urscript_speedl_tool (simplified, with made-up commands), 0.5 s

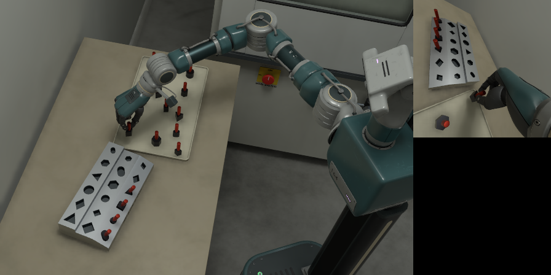R -109 1307 1044, -4 100 4, -86 -2 -52, 0, tips 15 36 125, 16 58 126, 6 44 67, -10 41 60, -22 41 54. Base. Camera 2213, 8 79 61, 100 -10 0

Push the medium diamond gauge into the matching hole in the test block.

speedl(in_tool([0.182, 0.033, -0.025, -0.23, -0.39, -0.48]), a=5)
rq_move(255)
set_thumb([0.000, 0.000, 0.000])
set_index([0.000, 0.000, 0.000])
set_middle([0.000, 0.000, 0.000])
set_ring([0.000, 0.000, 0.000])
set_little([0.000, 0.000, 0.000])
set_base([0.000, 0.000, 0.000])
